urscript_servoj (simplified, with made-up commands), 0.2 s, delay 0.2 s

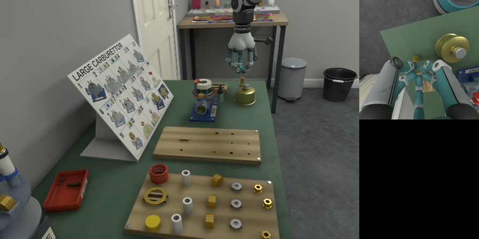R joints 37 52 70 0 59 -77, 594 -399 87, 0 0 -100, 76 65 0, 17, tips 0 -21 144, 14 -4 143, 8 12 143, -9 12 143, -14 -5 143. Torso joints 704. Base. Camera 298 615 492, 44 -74 -51, -88 -47 -7
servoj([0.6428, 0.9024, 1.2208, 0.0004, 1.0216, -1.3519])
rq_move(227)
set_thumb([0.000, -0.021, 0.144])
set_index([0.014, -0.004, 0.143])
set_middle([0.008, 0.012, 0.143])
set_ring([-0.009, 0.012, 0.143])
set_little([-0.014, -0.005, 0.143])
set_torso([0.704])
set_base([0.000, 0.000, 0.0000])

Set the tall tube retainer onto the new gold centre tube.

servoj([0.6615, 0.9349, 1.2039, 0.0035, 1.0051, -1.4104])
rq_move(207)
set_thumb([0.000, -0.023, 0.147])
set_index([0.022, -0.007, 0.147])
set_middle([0.013, 0.019, 0.147])
set_ring([-0.014, 0.019, 0.147])
set_little([-0.022, -0.007, 0.147])
set_base([0.000, 0.000, -0.0003])
